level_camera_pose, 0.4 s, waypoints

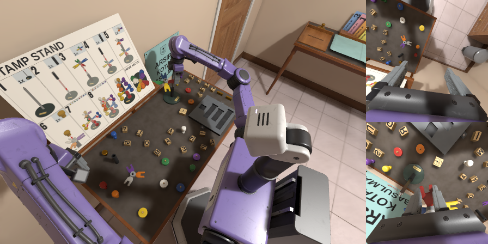R 12 688 779, -2 100 -1, 23 -1 -97, 29. L -250 477 135, 0 100 0, -41 0 -91, 94. Base. Camera 1673, 6 81 58, 100 -8 0
R503672445498600499523499403029 L438619284500600500459500409094 B500500500

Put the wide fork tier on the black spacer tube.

R512670465500600500526500404000
